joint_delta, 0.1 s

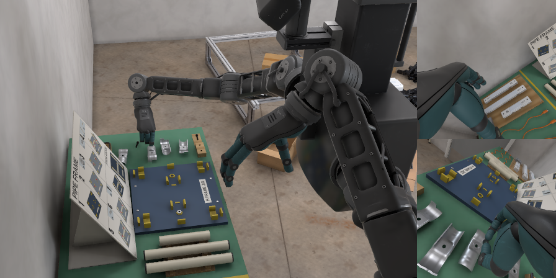R joints 26 51 -9 56 84 -102 -111, 454 -543 808, 0 -1 -100, -5 100 -1, 1, tips 17 34 106, 18 57 108, 7 43 66, -10 41 59. L joints 120 71 -56 135 108 -110 66, 291 246 1296, 0 0 -100, -100 0 0, 96, tips 15 12 123, 21 -106 124, 4 -106 125, -13 -107 122. Torso joints 338. Base. Camera 510 907 1848, -15 -80 -58, -99 17 2

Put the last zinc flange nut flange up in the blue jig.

R507498497495498499499499t500502499i501498498m500500500r500500500 L499499499498497501498500 B470499499
